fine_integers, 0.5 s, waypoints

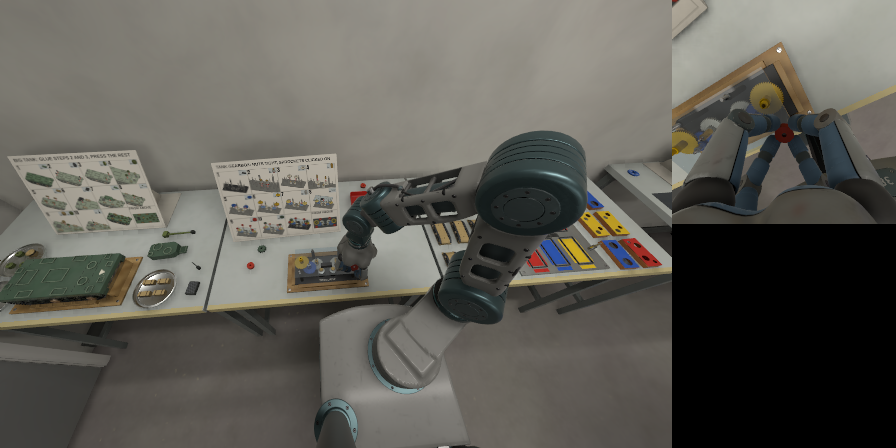R 311 79 96, 0 0 -100, -95 -31 0, 22, tips 0 -20 158, 20 0 158, 0 21 158, -20 0 158. Base. Camera 13 159 755, 58 -4 -82, -7 -100 0
31131,7940,9608,-25374,18512,-14,2201,0,-2006,15794,2045,0,15775,0,2094,15795,-2044,0,15808,0,0,0

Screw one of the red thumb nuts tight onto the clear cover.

31097,7915,9623,-10223,29701,-36,428,0,-1140,15289,686,0,15078,0,645,15101,-608,0,15109,-1,1,-2
